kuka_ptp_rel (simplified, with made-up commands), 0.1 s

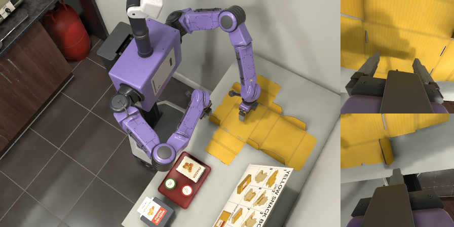R joints 93 28 75 124 -75 -86 129, 343 -9 65, 6 9 -99, -11 -99 -10, 0. L joints 125 6 25 95 -33 -42 50, 526 122 36, 9 -1 -100, -11 -99 0, 94. Torso joints 776. Base. Camera 607 -582 1531, -26 31 -91, 87 50 -8

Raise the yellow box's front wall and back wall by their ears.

R: PTP_REL {A1 -0.13, A2 -1.40, A3 0.38, A4 -1.44, A5 -0.02, A6 0.25, A7 -0.06}
L: PTP_REL {A1 -1.11, A2 -0.47, A3 -0.32, A4 -0.56, A5 -0.48, A6 0.88, A7 -0.03}
